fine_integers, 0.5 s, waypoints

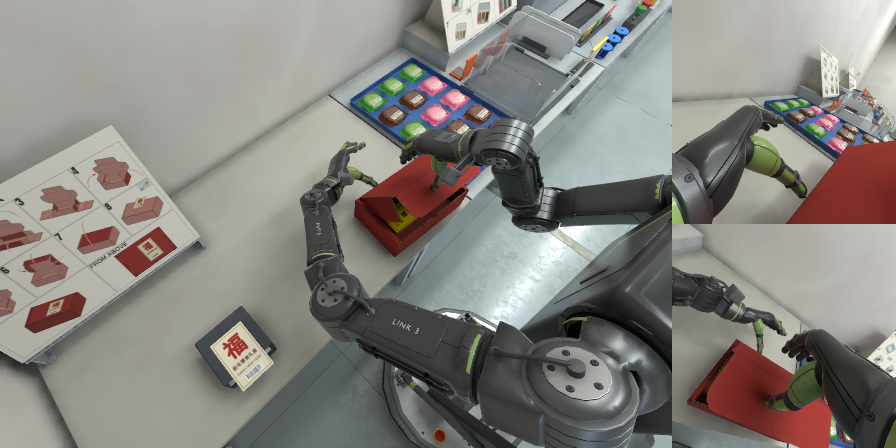R 442 2 992, 10 1 -100, 99 3 10, 73, tips 15 2 124, 21 91 126, 4 91 125, -12 91 122, -27 93 108. L 601 6 862, -17 -86 -49, -92 32 -24, 96, tips 15 13 122, 21 -104 125, 4 -106 125, -13 -107 121, -28 -104 102. Base. Camera 181 429 1597, 39 -29 -87, -60 -80 0
44180,197,99203,21402,22109,1112,7321,1517,247,12449,2074,9074,12563,433,9060,12517,-1228,9122,12171,-2725,9252,10802,60064,605,86182,11675,-19165,9689,9600,1528,1313,12162,2069,-10420,12472,427,-10614,12504,-1278,-10688,12123,-2816,-10422,10231,0,0,0

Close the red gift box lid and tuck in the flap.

43767,144,93685,21979,22692,-176,6309,1505,397,12419,2095,9122,12527,437,9059,12520,-1237,9083,12110,-2730,9266,10798,60068,581,86136,11682,-19158,9678,9600,1627,1580,12052,2072,-10578,12451,428,-10629,12502,-1275,-10625,12136,-2768,-10374,10255,-4,3,0
